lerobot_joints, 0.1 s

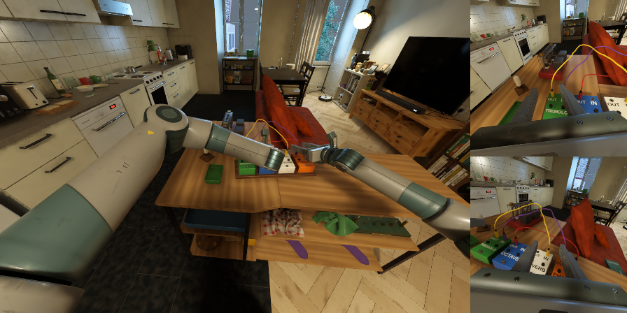R joints 50 57 -54 103 -146 33 38, 792 -320 187, 88 30 -36, 33 -95 0, 56. L joints 96 -5 -116 84 37 -90 -61, 779 -57 188, 86 27 -42, 30 -95 0, 56. Torso joints 675. Base. Head 0 38. Camera 143 -3 633, 78 0 -62, 0 -100 0
{"right_j1.pos": 50.1, "right_j2.pos": 56.8, "right_j3.pos": -54.0, "right_j4.pos": 103.5, "right_j5.pos": -145.9, "right_j6.pos": 32.9, "right_j7.pos": 38.5, "right_grip.pos": 44, "left_j1.pos": 96.2, "left_j2.pos": -4.6, "left_j3.pos": -116.4, "left_j4.pos": 84.4, "left_j5.pos": 37.4, "left_j6.pos": -89.9, "left_j7.pos": -61.0, "left_grip.pos": 44, "t1.pos": 675.3, "forward.pos": 0.0, "left.pos": 0.0, "turn_left.pos": 0.0, "pan.pos": 0.0, "tilt.pos": 38.1}

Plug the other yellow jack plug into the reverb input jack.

{"right_j1.pos": 55.3, "right_j2.pos": 61.6, "right_j3.pos": -53.1, "right_j4.pos": 111.6, "right_j5.pos": -140.1, "right_j6.pos": 39.6, "right_j7.pos": 39.4, "right_grip.pos": 52, "left_j1.pos": 102.8, "left_j2.pos": -3.1, "left_j3.pos": -111.8, "left_j4.pos": 91.6, "left_j5.pos": 42.8, "left_j6.pos": -95.3, "left_j7.pos": -62.5, "left_grip.pos": 52, "t1.pos": 675.6, "forward.pos": 0.0, "left.pos": 0.0, "turn_left.pos": 0.0, "pan.pos": 0.1, "tilt.pos": 38.0}
